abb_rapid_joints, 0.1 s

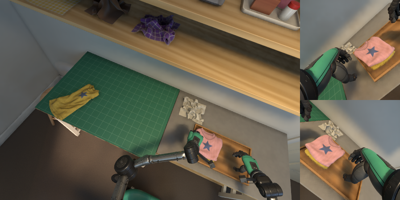R joints 56 61 -35 107 62 -69 23, 575 -275 168, 11 7 -99, 97 19 12, 52, tips 15 13 124, 21 81 125, 4 81 125, -13 81 121, -28 83 109. L joints 65 14 -48 99 27 -89 43, 577 -24 170, 11 -9 -99, -97 21 -13, 52, tips 15 -13 124, 21 -80 126, 4 -80 125, -12 -80 121, -28 -83 109. Torso joints 229. Base. Camera 260 228 1007, 48 9 -87, 39 -92 12
T_ROB_R: MoveAbsJ [55.9,61.5,-34.8,107.0,61.5,-69.1,23.1], vmax, fine, tool0;
T_ROB_R: g_MoveTo 52.4;
T_ROB_R: Set_thumb [15.1,13.2,123.8];
T_ROB_R: Set_index [21.2,80.5,125.2];
T_ROB_R: Set_middle [4.1,80.6,125.3];
T_ROB_R: Set_ring [-12.6,80.7,121.4];
T_ROB_R: Set_little [-27.7,83.3,109.2];
T_ROB_L: MoveAbsJ [65.3,14.0,-48.0,98.5,27.1,-88.8,42.7], vmax, fine, tool0;
T_ROB_L: g_MoveTo 51.5;
T_ROB_L: Set_thumb [14.8,-13.4,124.2];
T_ROB_L: Set_index [21.1,-79.8,125.5];
T_ROB_L: Set_middle [3.6,-80.1,125.2];
T_ROB_L: Set_ring [-12.5,-80.4,121.5];
T_ROB_L: Set_little [-27.6,-82.6,109.3];
Set_torso [229.0];
Set_base [0.0,0.0,0.0];

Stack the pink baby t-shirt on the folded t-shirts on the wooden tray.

T_ROB_R: MoveAbsJ [56.6,60.1,-34.8,102.6,65.4,-66.9,13.8], vmax, fine, tool0;
T_ROB_R: g_MoveTo 55.3;
T_ROB_R: Set_thumb [15.2,12.6,123.8];
T_ROB_R: Set_index [21.2,82.5,125.2];
T_ROB_R: Set_middle [4.1,82.6,125.3];
T_ROB_R: Set_ring [-12.6,82.7,121.4];
T_ROB_R: Set_little [-27.7,85.3,109.2];
T_ROB_L: MoveAbsJ [65.3,15.5,-46.8,96.5,30.7,-84.2,36.3], vmax, fine, tool0;
T_ROB_L: g_MoveTo 54.9;
T_ROB_L: Set_thumb [14.8,-11.4,124.2];
T_ROB_L: Set_index [21.1,-81.2,125.5];
T_ROB_L: Set_middle [3.6,-82.1,125.2];
T_ROB_L: Set_ring [-12.5,-82.4,121.5];
T_ROB_L: Set_little [-27.7,-84.6,109.3];
Set_base [0.0,-0.1,0.0];
